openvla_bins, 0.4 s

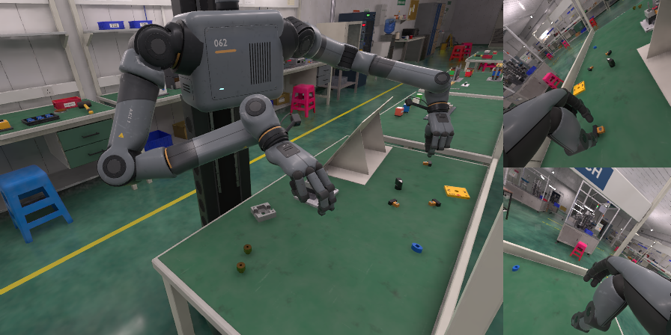R 127 68 566, 31 91 26, 39 13 -91, 61, tips 17 8 124, 27 85 125, 6 85 125, -13 40 67. L 642 -58 985, 4 89 45, 13 -46 88, 9, tips 17 -29 123, 25 -64 125, 6 -44 75, -13 -40 67. Base. Camera 1163, -5 -89 -46

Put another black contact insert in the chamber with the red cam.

128 128 128 128 128 128 164 128 128 128 128 128 128 128 128 128 128 128 128 128 129 129 128 117 123 23 128 128 128 128 128 128 128 128 128 128 128 128 128 128 128
